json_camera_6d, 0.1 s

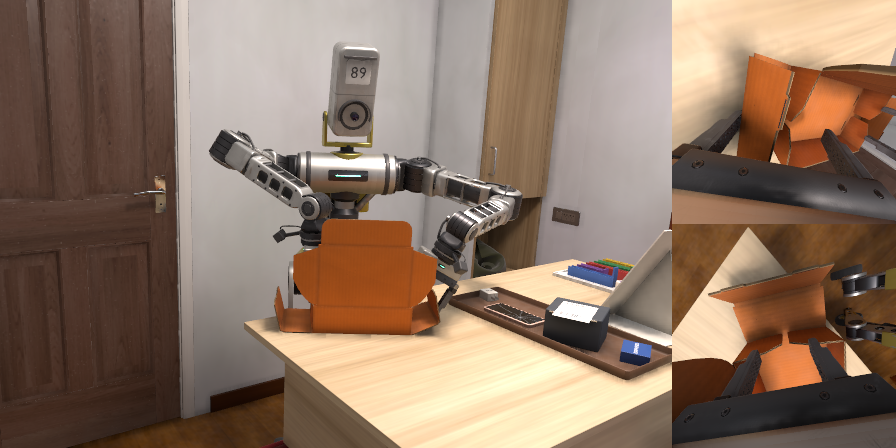R -55 163 1336, -3 98 21, -4 -21 98, 66. L 193 184 1354, -51 85 15, -86 -49 -15, 109. Base. Camera 507, 4 -98 -20
{"right": {"position": [-0.055, 0.163, 1.336], "rotation": [-0.999, -0.025, -0.047, -0.040, -0.209, 0.977], "gripper": 0.066}, "left": {"position": [0.193, 0.184, 1.354], "rotation": [0.052, 0.209, -0.977, -0.860, -0.487, -0.150], "gripper": 0.109}, "base": [0.000, 0.000, 0.000]}

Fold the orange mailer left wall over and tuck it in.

{"right": {"position": [-0.056, 0.175, 1.339], "rotation": [-0.998, -0.024, -0.050, -0.043, -0.225, 0.973], "gripper": 0.067}, "left": {"position": [0.179, 0.161, 1.347], "rotation": [0.052, 0.206, -0.977, -0.788, -0.593, -0.167], "gripper": 0.108}, "base": [0.000, 0.000, -0.001]}
